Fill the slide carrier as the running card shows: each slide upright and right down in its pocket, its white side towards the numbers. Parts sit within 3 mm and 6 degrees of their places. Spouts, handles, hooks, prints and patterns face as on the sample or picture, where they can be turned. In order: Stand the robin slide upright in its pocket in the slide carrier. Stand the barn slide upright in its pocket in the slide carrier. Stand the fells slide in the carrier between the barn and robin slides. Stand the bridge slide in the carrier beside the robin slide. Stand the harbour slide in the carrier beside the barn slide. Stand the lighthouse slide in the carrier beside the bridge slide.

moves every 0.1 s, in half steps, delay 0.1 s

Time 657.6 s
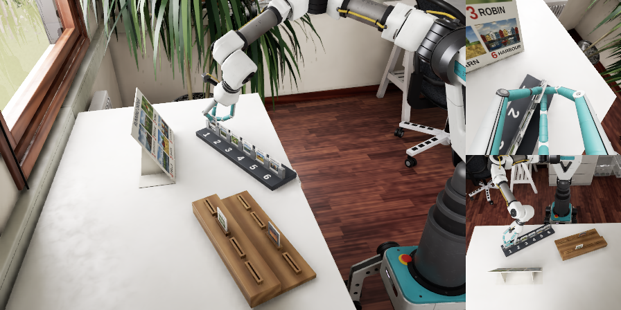C535 R478667552465580549580498561000t500492699i505503699m496503699e565572571

R502514498
R502512498
R502510498
R502508498
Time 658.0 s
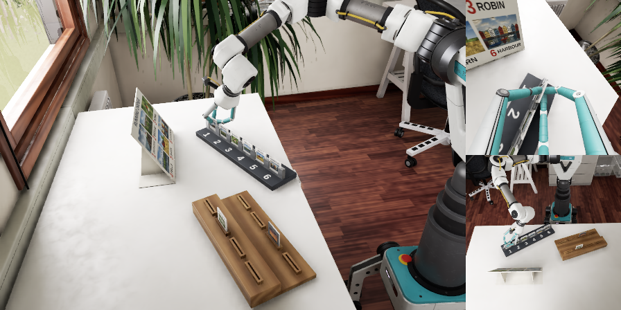C535 R478670552465579549580498560000t500492699i505503699m496503699e564575571

hold
hold
hold
Rt500511496i486492494m513492494
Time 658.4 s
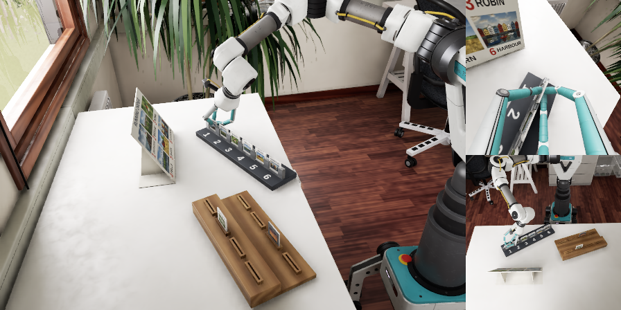C535 R478671552465579549580498560000t500492699i505503699m496503699e564575570

Rt500505498i493496497m506496497
Rt500499500i500500501m499500500
Ri501500500
Rt500499500i502501500m499501500
Rt500498500i502501499m498501500
Rt500497500i503501500m497502500
Rt500496500i503502500m497502500
